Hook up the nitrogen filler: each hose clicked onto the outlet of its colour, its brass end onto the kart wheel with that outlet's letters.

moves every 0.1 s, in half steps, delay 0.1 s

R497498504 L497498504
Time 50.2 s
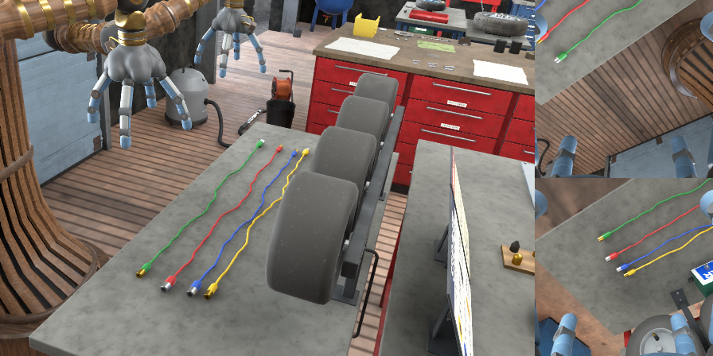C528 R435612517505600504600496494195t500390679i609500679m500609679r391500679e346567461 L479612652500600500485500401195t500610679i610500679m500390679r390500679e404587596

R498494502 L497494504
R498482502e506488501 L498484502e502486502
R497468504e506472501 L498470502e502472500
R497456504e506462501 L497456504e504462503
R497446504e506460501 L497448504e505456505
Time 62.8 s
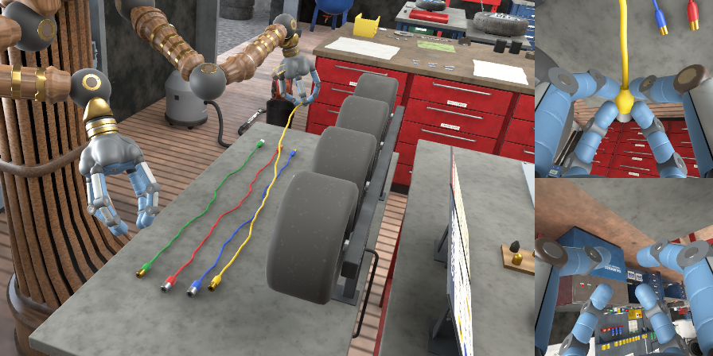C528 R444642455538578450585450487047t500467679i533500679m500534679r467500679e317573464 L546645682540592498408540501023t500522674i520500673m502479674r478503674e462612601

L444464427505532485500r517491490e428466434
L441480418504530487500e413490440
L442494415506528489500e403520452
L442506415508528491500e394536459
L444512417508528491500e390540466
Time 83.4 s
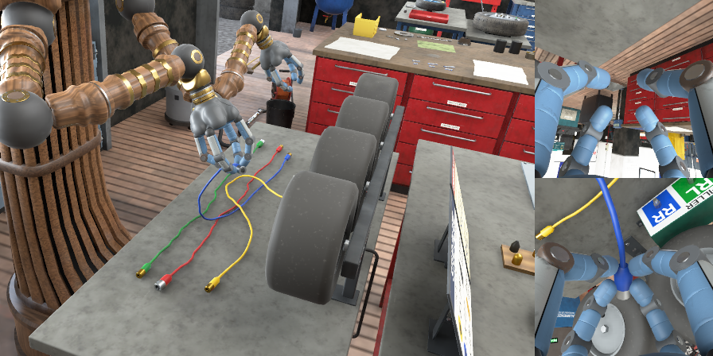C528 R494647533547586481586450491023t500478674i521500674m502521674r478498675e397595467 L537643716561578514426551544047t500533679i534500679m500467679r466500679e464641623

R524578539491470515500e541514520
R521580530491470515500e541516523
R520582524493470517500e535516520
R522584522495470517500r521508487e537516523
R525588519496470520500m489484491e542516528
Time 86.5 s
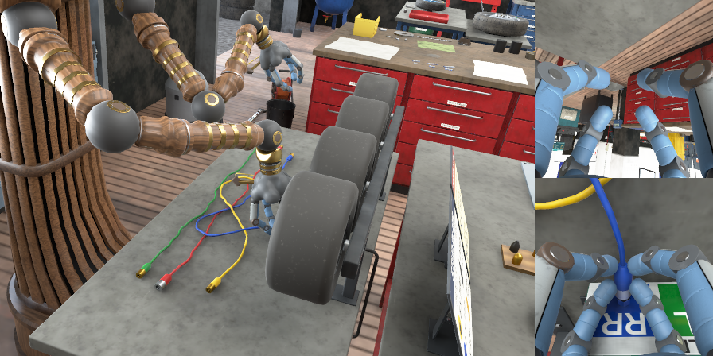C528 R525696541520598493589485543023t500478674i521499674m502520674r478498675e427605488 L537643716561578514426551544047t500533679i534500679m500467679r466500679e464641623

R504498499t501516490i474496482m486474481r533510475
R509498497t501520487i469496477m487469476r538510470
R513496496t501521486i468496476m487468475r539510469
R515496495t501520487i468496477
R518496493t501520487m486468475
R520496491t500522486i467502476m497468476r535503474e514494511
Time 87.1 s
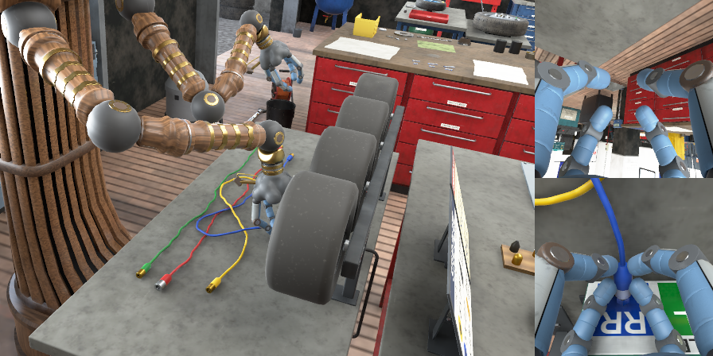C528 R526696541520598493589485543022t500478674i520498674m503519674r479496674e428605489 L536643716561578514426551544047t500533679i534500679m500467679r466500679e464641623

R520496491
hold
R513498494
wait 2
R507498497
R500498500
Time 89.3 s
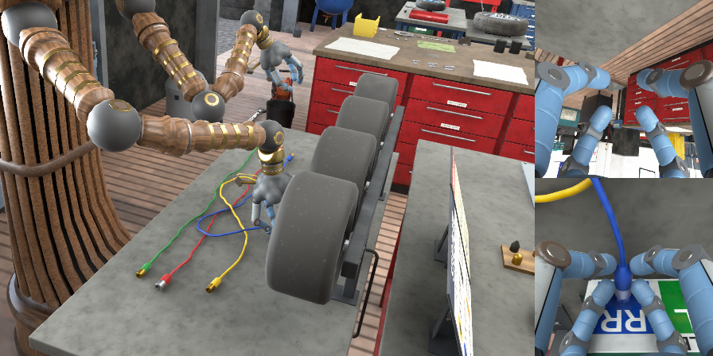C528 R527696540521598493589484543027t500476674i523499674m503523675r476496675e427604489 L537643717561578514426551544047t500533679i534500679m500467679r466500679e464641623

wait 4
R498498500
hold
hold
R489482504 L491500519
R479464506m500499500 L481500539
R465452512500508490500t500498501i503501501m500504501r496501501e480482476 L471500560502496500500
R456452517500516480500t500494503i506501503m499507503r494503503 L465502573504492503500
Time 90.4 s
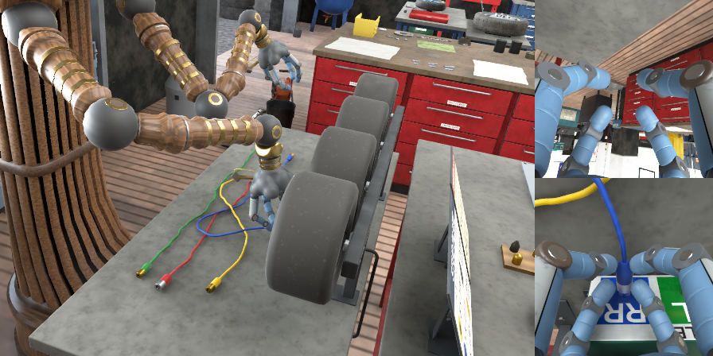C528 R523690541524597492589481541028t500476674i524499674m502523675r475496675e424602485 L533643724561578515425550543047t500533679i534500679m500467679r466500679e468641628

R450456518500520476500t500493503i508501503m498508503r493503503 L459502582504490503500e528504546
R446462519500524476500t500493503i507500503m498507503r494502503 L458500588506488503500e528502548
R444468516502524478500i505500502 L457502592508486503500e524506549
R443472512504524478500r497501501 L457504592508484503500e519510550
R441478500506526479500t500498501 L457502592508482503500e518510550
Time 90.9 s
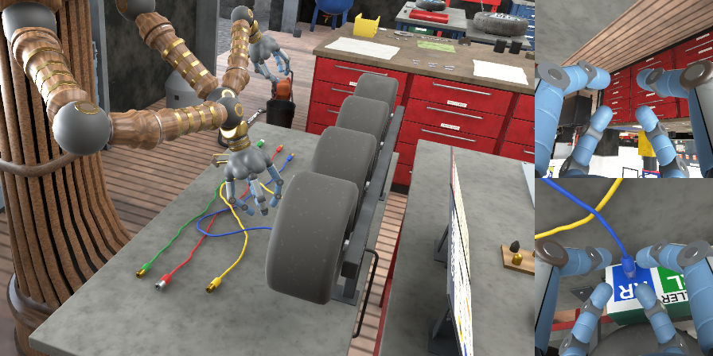C528 R511680545541590486590462523045t500468678i532500678m500532678r468499679e414603478 L523644746557579525420546538047t500533679i534500679m500467679r466500679e475642639

R441482488508526479500m500501500 L455502592509482504500e516510549
R445484476508528479500 L455502592509484504500e515508551
R449486467510528479500 L455500592508484503500e515506553
R452488461511528482500 L458500590508484503500e515504555
R453492457511528484500 L458502586506486501500e513504553
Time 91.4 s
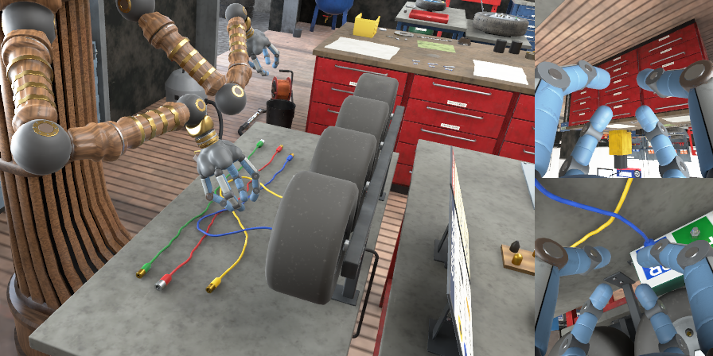C528 R496675539555582481583444496047t500466679i533500678m500533678r466500679e396612471 L511644772549578538413541528047t500533679i534500679m500467679r466500679e480643655

R457492456513528486500 L464502577506490501500e512502549
R460490452514528488500 L468502565504492501500
R458492450514530490500 L472502552502494500500
R458494448516530493500 L478500541502496500500
R460494448517530495500e435522501 L488498524
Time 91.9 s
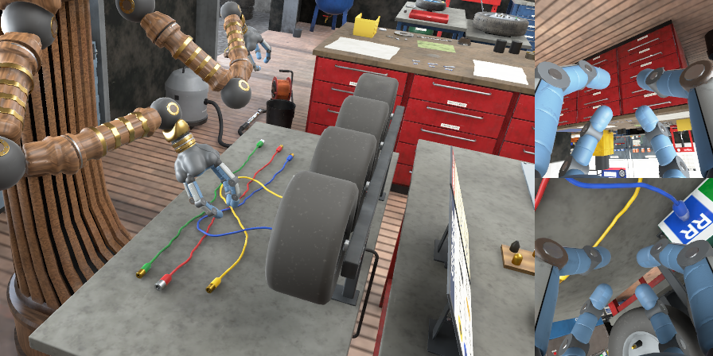C528 R484673525558578476569437464048t500466679i533500678m500533678r466500679e369624469 L502645791545578544411539522047t500533679i534500679m500467679r466500679e485643672

R463492447516530499500e445514500
R463494447516532501500e453514504
R463494447516532503500
R461496446513530506500
R461496446513530508500
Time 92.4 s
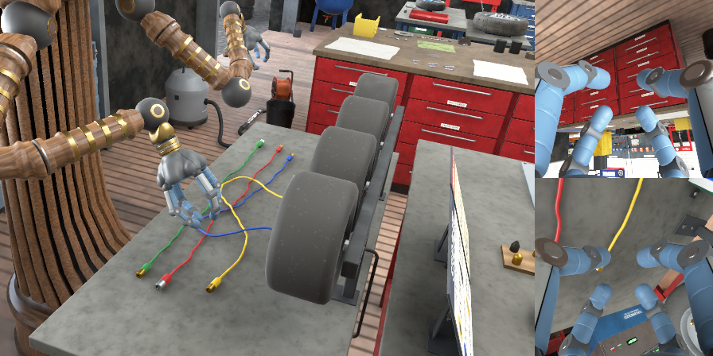C528 R473672510549583472555446436048t500466679i533500678m500533678r466500679e355628469 L502645792545578545410539522047t500533679i534500679m500467679r466500679e485643673

R461498444512532510500e478502500
R462500442512532512500e484498499
R462502442512530514500e488498500
R461504444509528516500e492498499
R465508447507526516500e498496498
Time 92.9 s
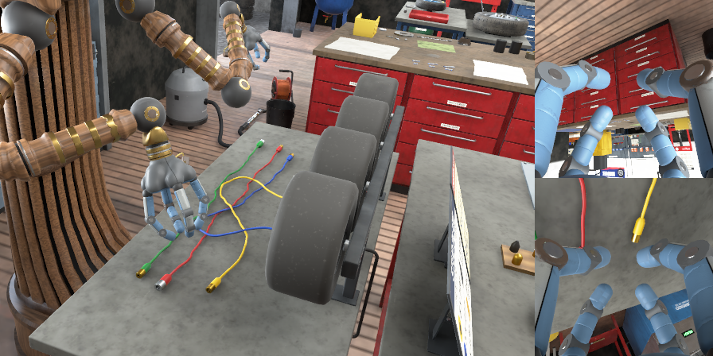C528 R462673494531591471539460417048t500466679i533500678m500533679r466500679e348628470 L502645792545578545410539522047t500533679i534500679m500467679r466500679e485643673

R470512454505522515500e502496498 L498500502
R476512465502512511500e494496499
R482510476e486498500
R488506488
hold
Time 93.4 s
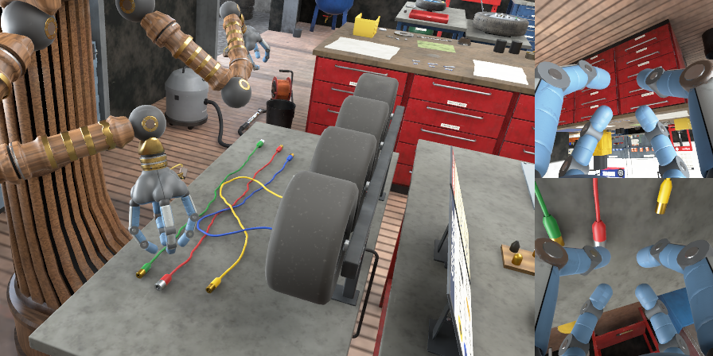C528 R456676486521593471533465412048t500466679i533500678m500533679r466500679e346627470 L502645792545578545410539522047t500533679i534500679m500467679r466500679e484643673

hold
hold
hold
hold
L498500500
hold
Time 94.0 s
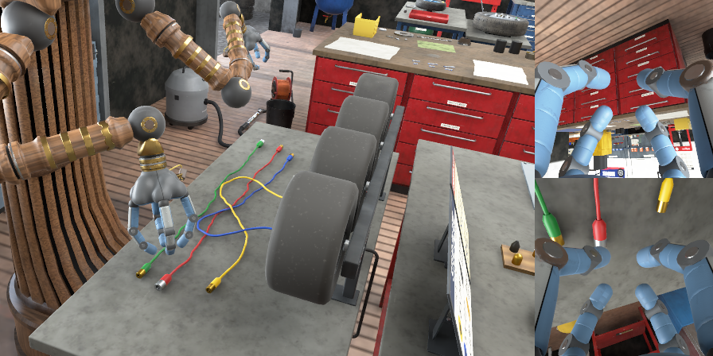C528 R456676485521593471534465413048t500466679i533500678m500533679r466500679e345627470 L502645792545578545410539522047t500533679i534500679m500467679r466500679e484643673

hold
hold
R499524506505502509500
R500550510509504520500 L498498500
R504564511511504528500e560508503
R504566511515504531500e568486492
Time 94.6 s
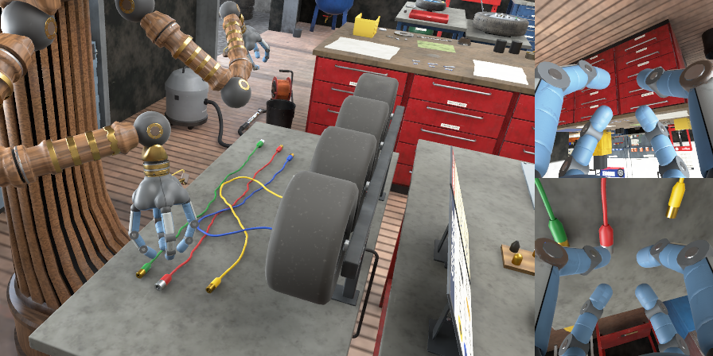C528 R456683487511596474535472411048t500466679i533500678m500533679r466500679e353629470 L502645792545578545410539522047t500533679i534500679m500467679r466500679e484643672

R501564504512504526500e559474488
R498558498509504520500e541488495
R494548497e520504504
R494536497502500502500e503514507
R496524497e501512506
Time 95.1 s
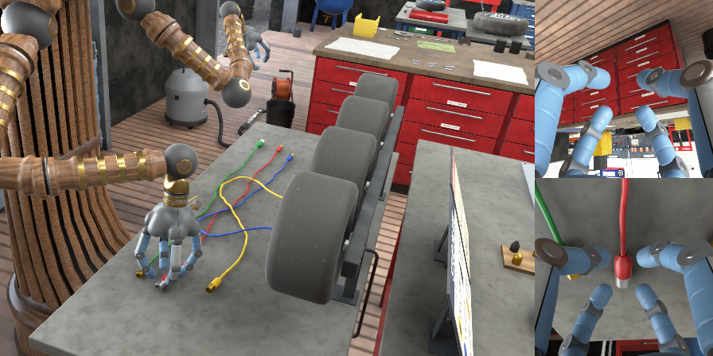C528 R456699487492598483536486408048t500466679i533500678m500533679r466500679e361627469 L502645792544578545410539522047t500533679i534500679m500467679r466500679e484643672

R498516500
R498510500t500502501i498500501m500498501r503500500
Rt500502500i496500499m500495499r506500498
Rt500509497i485499494m500484493r517500493
Rt500516492i475499487m500474486r526500486
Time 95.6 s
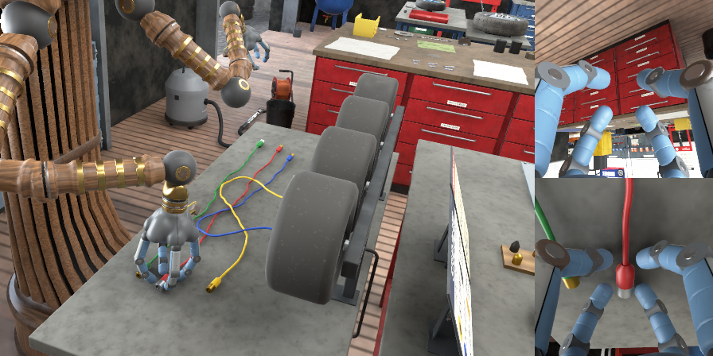C528 R455702487492598483537487408042t500470678i531501678m500532679r469500679e361628470 L502645792545578545410539522047t500533679i534500679m500467679r466500679e484643672

Rt500515492i476499486m500475486r525500486
Ri482500490m499481490r519502490 L498498502
R498500500t500509495m497484491
Rm496485492r517505491
hold
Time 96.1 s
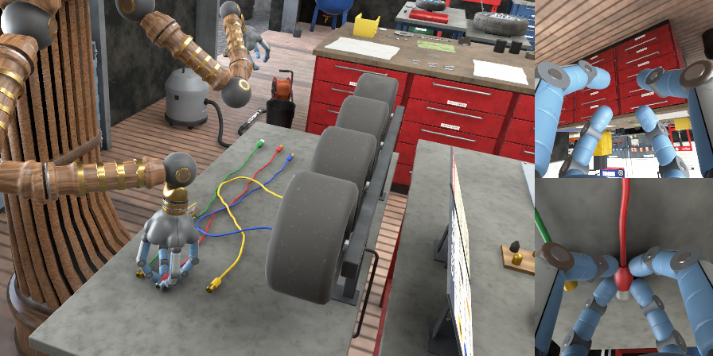C528 R456703487492598483536487408023t500478674i521500674m503520674r479497674e361628470 L502645792545578545410539522047t500533679i534500679m500467679r466500679e484643672

hold
R498482500i483499490
R500462500m495484491
R506438501501498494500i483498490
R512422502502496490500r518506490e497470485
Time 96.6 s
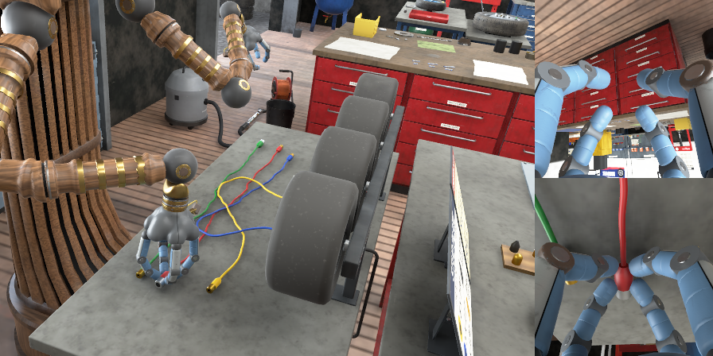C528 R456699487492598483536486408023t500478674i521501674m503521674r479497674e361627469 L502645792545578545410539522047t500533679i534500679m500467679r466500679e484643672

R516408501500492486500e493464482
R520398500501490482500e489464484
R524396500502488480500e490466486
R528396501502486480500i483497490m494484491e494468487
R530396503502486480500r518507489e500468488
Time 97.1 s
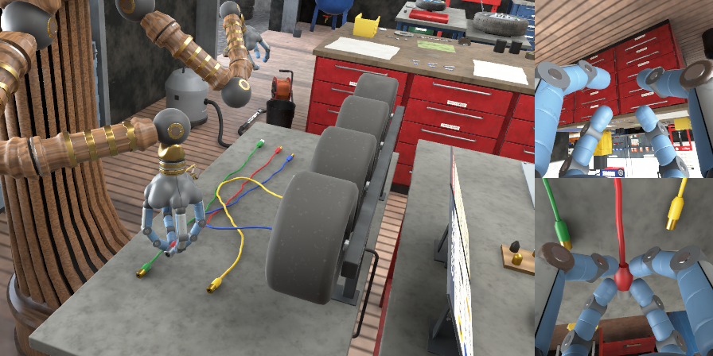C528 R461674487508598483541482411023t500478674i521500674m503521674r479497674e358618465 L502645792545578545410539522047t500533679i534500679m500467679r466500679e484643672

R532396506500486480500e504464487
R534400512499484482500e512464488
R538404525499482482500e524468492
R542412540497482481500m493484491e534470494
R543424554495482483500r518508489e543472496
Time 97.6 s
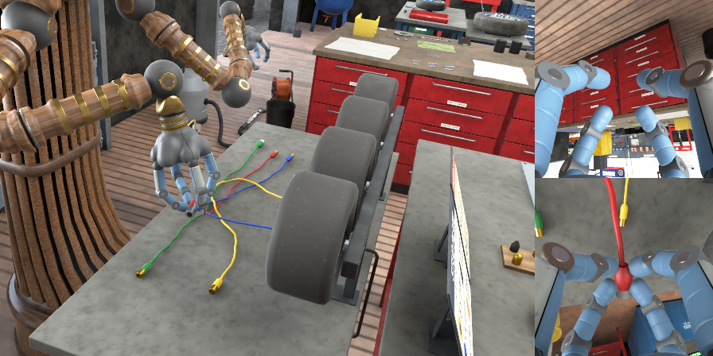C528 R472646490528595486550473418023t500478674i521500674m503521674r479497674e360608462 L502645792545577545410539522047t500533679i534500679m500467679r466500679e484643672

R546438571495482483500i483497490e553478499
R546454583497482485500e562486505
R543470591494480487500m492484491e564490507
R542482597492480488500e569494510
R539492600492480490500i483496490e576496516
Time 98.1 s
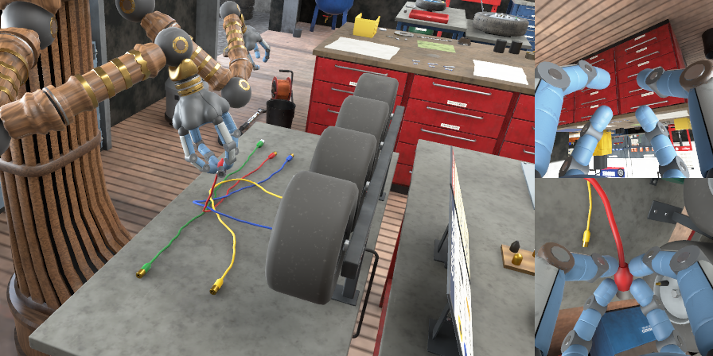C528 R485631509543589488559462429023t500478674i521500674m503521674r479497674e374602462 L502645792545578545410539522047t500533679i534500679m500467679r466500679e484643672

R537498600492478490500r518509489e576494520
R537498600491476492500e583492527
R537498600491476496500m491484491e588486530
R537500600488476498500e591480535
R539502600488476498500e592480541
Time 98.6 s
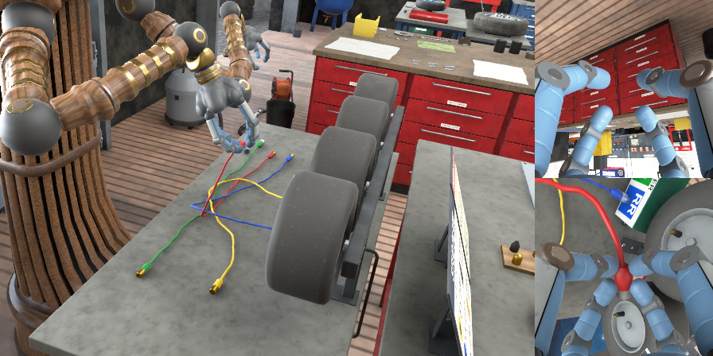C528 R498630540551585490571451449023t500478674i521500674m503521674r479497674e402598470 L502645792545578545410539522047t500533679i534500679m500467679r466500679e484643672

R539508600488474500500e591482547
R537514598487474504500r518510489e590484553
R536524596487474506500m490484491e587486558
R534536593487474506500e581490561
R533548587486472508500t501508496e572498562
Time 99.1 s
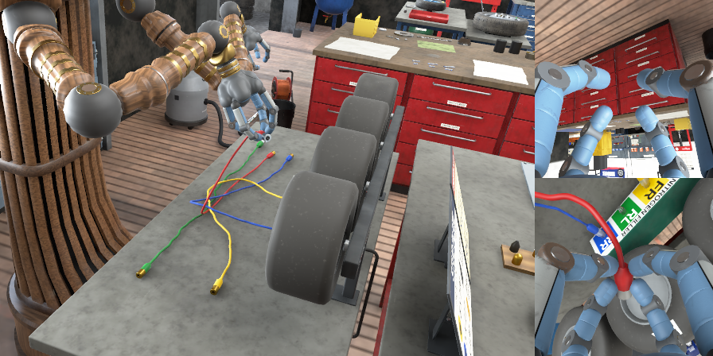C528 R509635567551586491582449474023t500478674i521500674m503521674r479498674e427592485 L502645792544578545410539522047t500533679i534500679m500467679r466500679e484643672

R530556581486472510500i483495490e564502560
R528566572488472510500e556508561
R527574566488472512500t501508495m489484490
R524582559490472512500t501509495
R521586554489474514500t501508495r519511488e538524558
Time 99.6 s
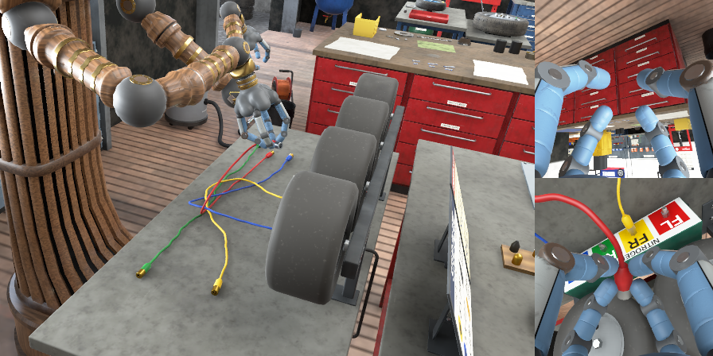C528 R518653588544590492590457504023t500478674i521500674m503521674r479498674e442595502 L502645792544578545410539522047t500533679i534500679m500467679r466500679e485643673

R519588550489474514500t501508495e536524559
R522588549491474515500t501508495e534524561
R526590549493474515500
R530588546493476515500t501508496m488484490
R534582539495478517500t501508496
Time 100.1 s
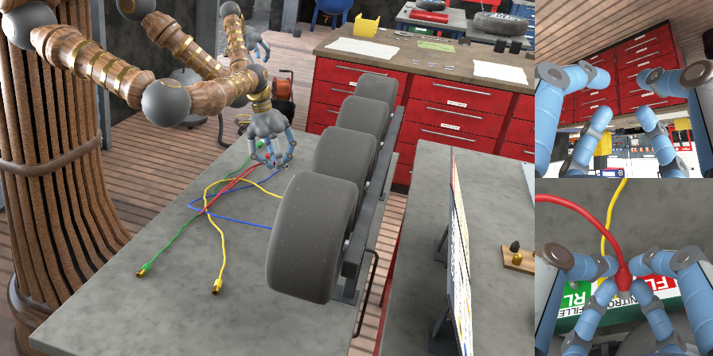C528 R525679602531595492591472530023t500478674i520500674m503521674r479498674e452602520 L502645792544578545410539522047t500533679i534500679m500467679r466500679e484643672

R539572529497482516500t501508496e525522567
R542556518498486512500t501508496
R544538506499490508500t501508496
R537522496t501508496
R530510493t501508496i484495491m487483490
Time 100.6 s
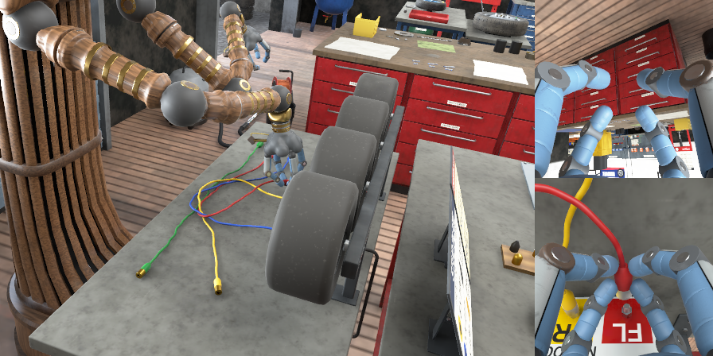C528 R537695608520598492589485543023t500478675i520500674m503521674r479498674e457606535 L502645792544578545410539522047t500533679i534500679m500467679r466500679e484643672

R515502495t501508495r520512488
Rt501508495
Rt501508495r520512487
Rt501508495i484494490
Rt501508495
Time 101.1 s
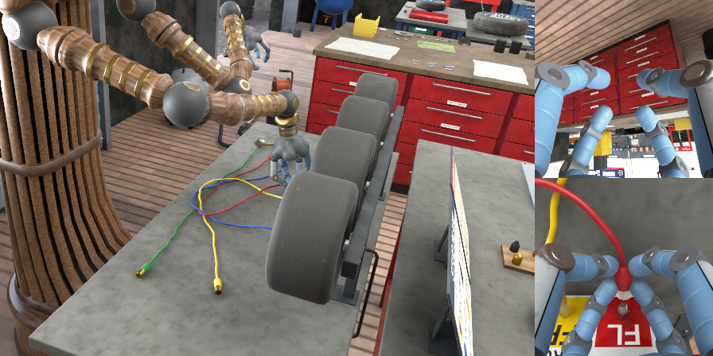C528 R540696607521598493589485543023t500479674i520500674m502521674r479498675e457607536 L502645792545578545410539522047t500533679i534500679m500467679r466500679e485643672

Rt501508496
R498498498t501508496m486483489
Rt501508496
R496496497t501508496
R496496497t501508496
Rt501508495
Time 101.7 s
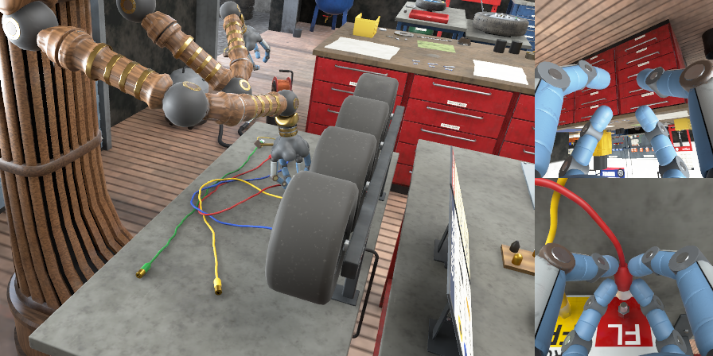C528 R540696607521598493589484543023t500479675i520500674m502521674r479498675e457607535 L502645792544578545410539522047t500533679i534500679m500467679r466500679e485643673

Rt501506497i488494493m486486492r518513489
R505498497500502500500t501502499i492494496m487491495r512512493
R513498494500504500500t501502499
R517498495500506500500t501502499i494498497r514510492
R517498495500506500500t500506498i492505497m499486493r515499493
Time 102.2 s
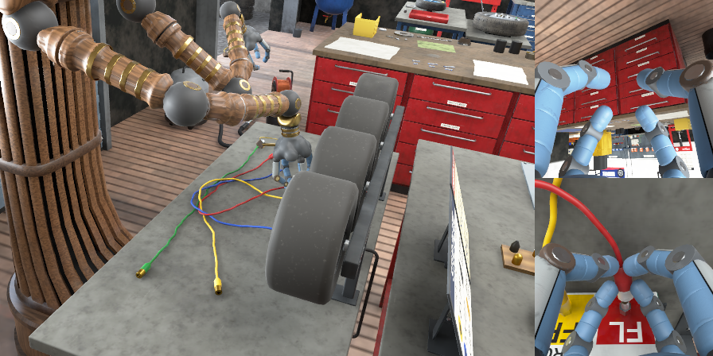C528 R543696606520598492590485541024t500479674i517495673m501523676r476501676e458607537 L502645792544578545410539522047t500533679i534500679m500467679r466500679e485643672

R518498493500506500500
R518498493e505494517
R516498493t500506497i491503495m498485492r515500492
R516496493t500507496i489503494m498483491r516502492
R511498494t500509495i487503493m498481490r518502490
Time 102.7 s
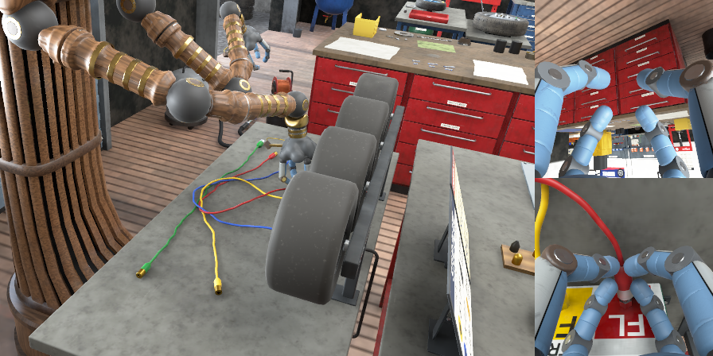C528 R547696605519598491591485538022t500479675i517496674m502522676r479497675e459606540 L502645792545578545410539522047t500533679i534500679m500467679r466500679e484643672

Rt500511494i484504491m498479488r521503488
R505500497t500513493i483505490m498479487r522504487
hold
hold
R509500495t500521487i472505480m497468477r532504477
R513500494t500525483i467505475m497463472r537504472
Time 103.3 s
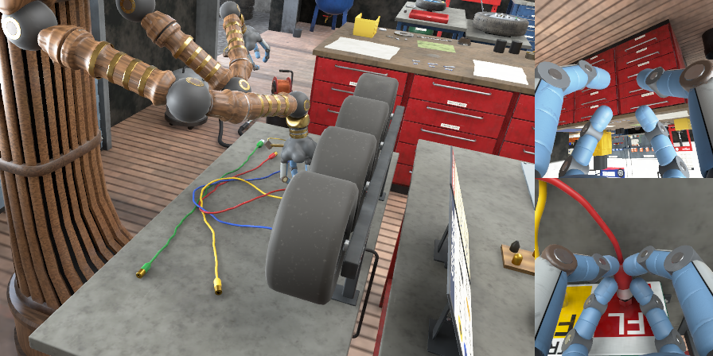C528 R548696604519598491591485538022t500479675i517495674m503521676r480496675e459606541 L502645792545578545410539522047t500533679i534500679m500467679r466500679e484643672

R516500493i466505474m497463471r538505471
R518500491m497463471r538505471
R520500489m498462470
R520500489r536507472
R520500489
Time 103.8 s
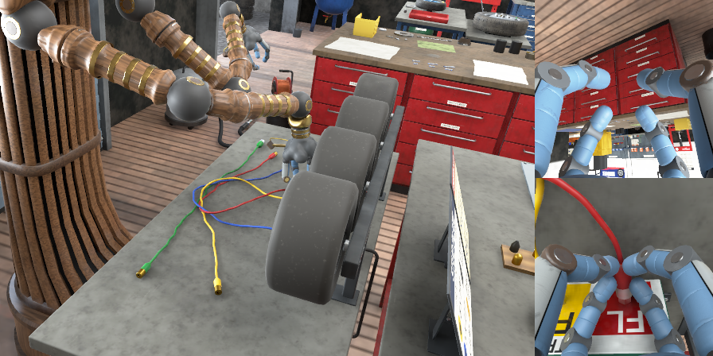C528 R549696604519598492591486538021t500479675i517495673m503520676r482493675e459606542 L502645792545578545410539522047t500533679i534500679m500467679r466500679e484643672

hold
hold
R512500492
R503500494
R498500498
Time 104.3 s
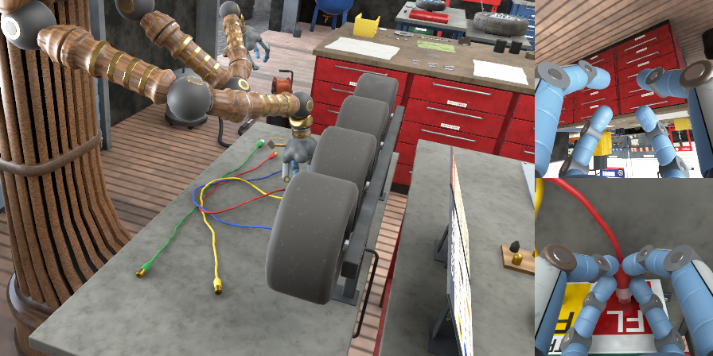C528 R549696604518598491591486538021t500479675i517494673m503520676r482493675e459606542 L502645792545578545410539522047t500533679i534500679m500467679r466500679e484643672

R496500499
R496500499
hold
hold
hold
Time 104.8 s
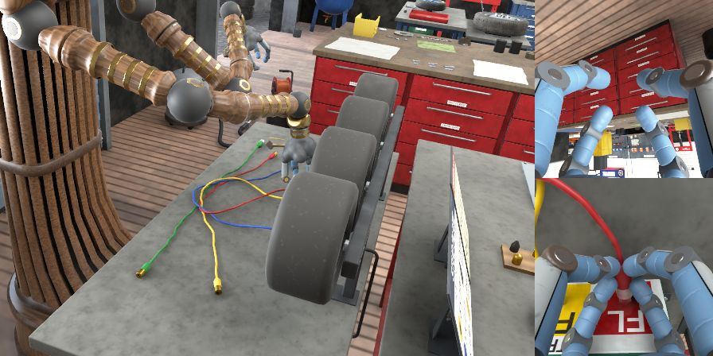C528 R549696604520598491591485538021t500481675i517496673m502521676r482494675e459606541 L502645792544578545410539522047t500533679i534500679m500467679r466500679e485643672

R498498500m498461468r536506470
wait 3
Rt500522485i467502475m499460467
hold
hold
R496498499
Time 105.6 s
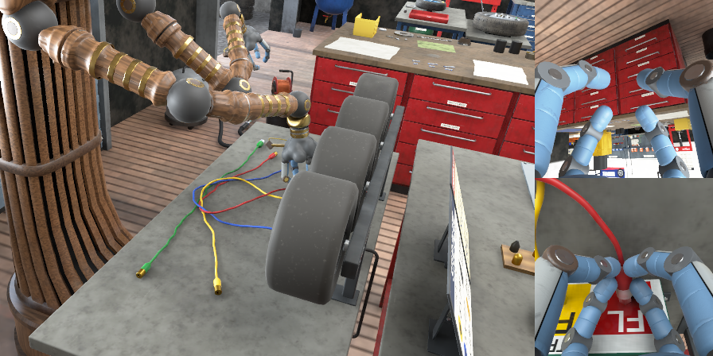C528 R548696604520598491591485538020t500481674i516497673m502521677r482494675e459606541 L502645792544578545410539522047t500533679i534500679m500467679r466500679e484643672

Rt500521486i468502476m499461468r535505472
R498500498t500510494i484501490m500479487r518504489
R500502498t500499500i500500501m500499500r499500500
R503502496t500499500i501500500m500501500
Rt500499500i502500500m500502500r498500500
R501502496t500499499i502500499m499503500r497501500
Rt500498499i503501500m499504500r496501500
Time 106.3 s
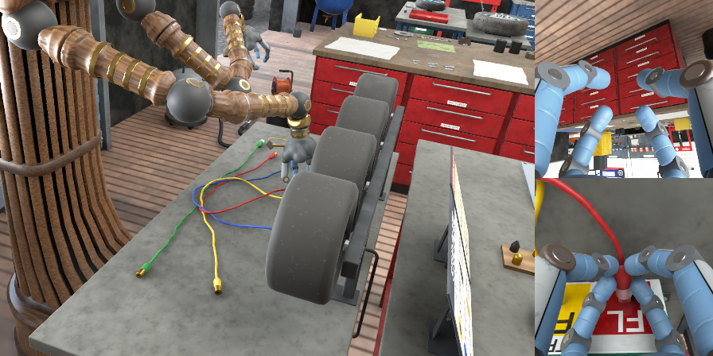C528 R549696604520598492591485539025t500478675i519496674m502522676r481493675e459607541 L502645792545578545410539522047t500533679i534500679m500467679r466500679e484643672

Rt500491502i510502503m498511502r488504503
Rt500487504i514504505m498512502r488505503
Rt500489504i513503505m497514503
Rt500496502i507502502m497513502r495503501
Ri502500501m496512502r498502501
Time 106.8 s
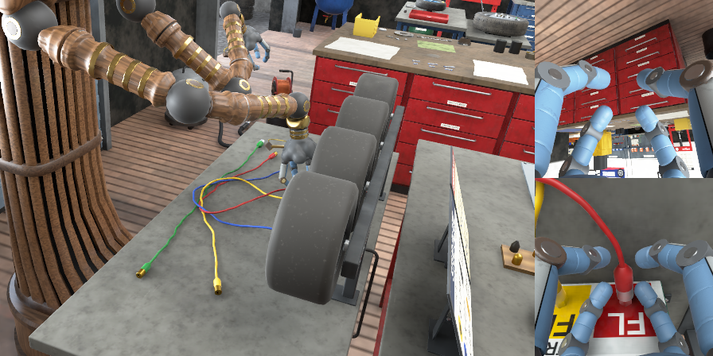C528 R548697604520598491591484539046t500465678i533500678m502531678r468498678e459607540 L502645792545578545410539522047t500533679i534500679m500467679r466500679e484643672

hold
Rm495510502
hold
R505494497502502502500m494509502
R498484500 L498502487
R489466502 L501508470
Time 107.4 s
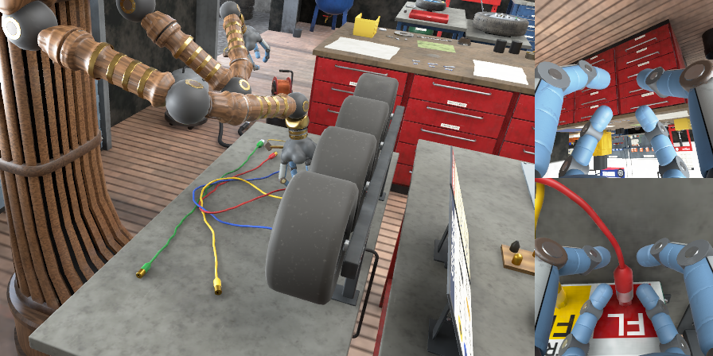C528 R548697604521597492590484540049t500466679i533500679m501535679r467500679e458607539 L502645792545578545410539522047t500533679i534500679m500467679r466500679e484644672

R472450507502504498500 L503512450498500498500
R451442514501504492500m501498500 L502516433495498491500e475514433
R432442518502506486500m503493499e490480454 L502520419490496486500e474506418
R417444522503506484500m503493499e486482453 L504524411484494485500e473500412
R412452505503506484500m502495499e479490446 L506526408480492484500e470494407
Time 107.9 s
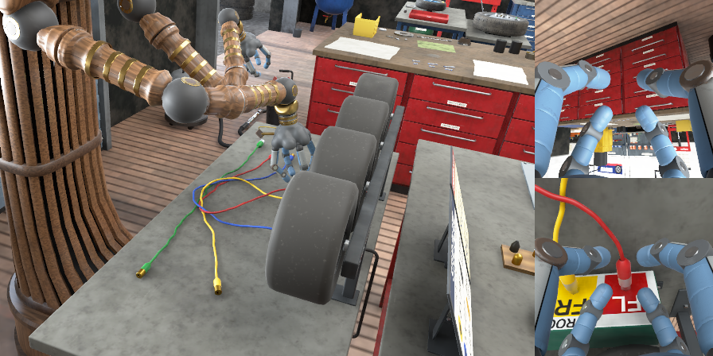C528 R537683608529596492590476536052t500466679i533500679m498538679r467500679e456601528 L504650775549576542413547518047t500533679i534500679m500467679r466500679e477647653

R413460476503508484500e470496432 L509528406478490486500e470486407
R420466447503508484500r499500500e459498420 L509528404477490490500e474476408
R430470427500508486500e450498414 L509526404477490494500e475468410
R438474416502510486500e442498413 L509526406474488497500e475462414
R442478413502510486500e436498413 L508526408473486501500e474458418
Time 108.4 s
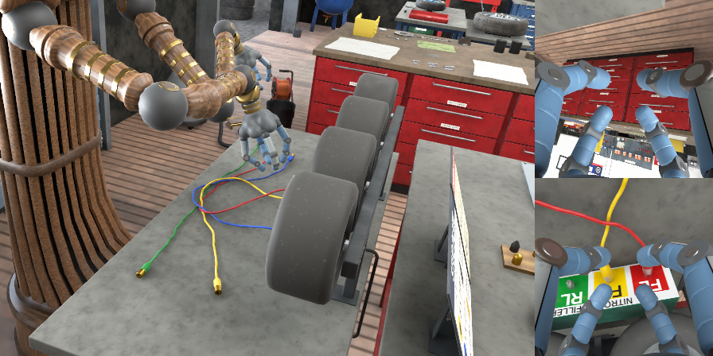C528 R516673597543590492587461529049t500466679i533500679m500534679r466500679e443600505 L507658748554578532418558498047t500533679i534500679m500467679r466500679e469640628

R447480409500510486500e432500415 L509526406474486508500e473454422
R451480408500510486500e427498420 L509526406474486512500e475450426
R453480408500510486500e422496423 L510528408475486514500e475448433
R451482410500510488500e417496428 L510528408477486516500e474448439
R453482410500510490500e413496432 L509528414478486518500e475454447
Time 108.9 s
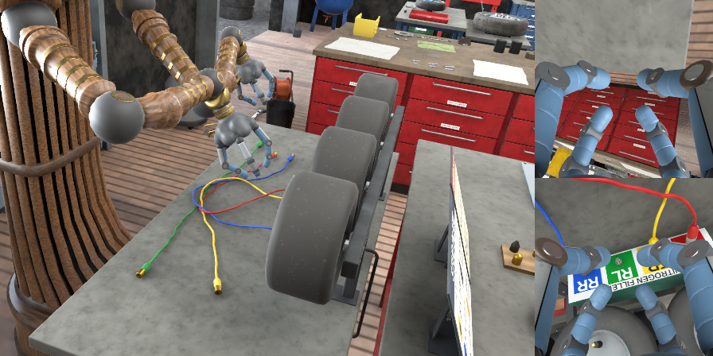C528 R503667572554583489583448521049t500466679i533499679m500534679r466500679e422600483 L509667722544588519416548474047t500533679i534500679m500467679r466500679e461627608

R453480410500510490500e410492437 L510526423483488517500e477458457
R453480410499512492500e407490441 L510524435487490516500
R455480411499512494500e406488447 L508522446489492514500
R455480411499512494500e404486455 L503518458492496511500
R455480413499512496500e402480456 L504516468
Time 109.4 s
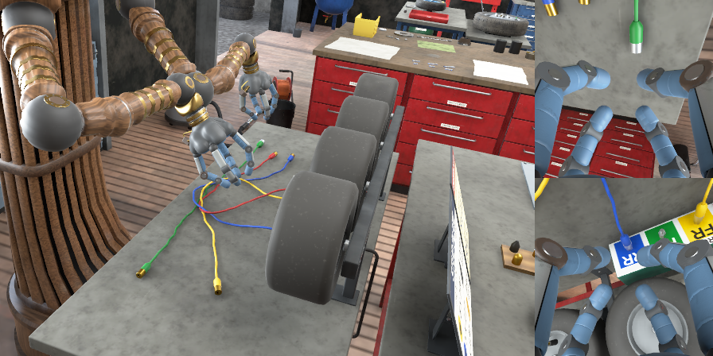C528 R490662546560578483580441512049t500466679i533499679m500534679r466500679e395597467 L511674703529595511414531460047t500533679i534500679m500467679r466500679e455619598

R455480413498512498500e405478465 L501510482
R455480413496512497500e404474469
R455480413496512497500e403472475
R455478413498512500500e405472483
R457478413498514502500e413466487 L500500502
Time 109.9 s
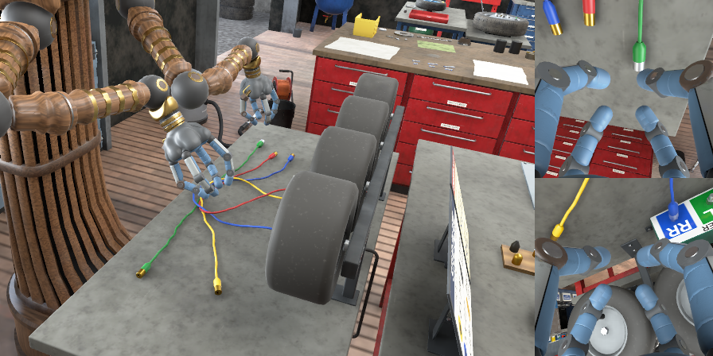C528 R478657521560576476579439504049t500466679i533499679m500534679r466500679e367589459 L512676699528596510413529460047t500533679i534500679m500467679r466500679e453619597

R455478411495514503500e418460492
R455480411495512503500e419462498
R455480413495512503500e419462500
R457478413495512505500
R455478413493512507500
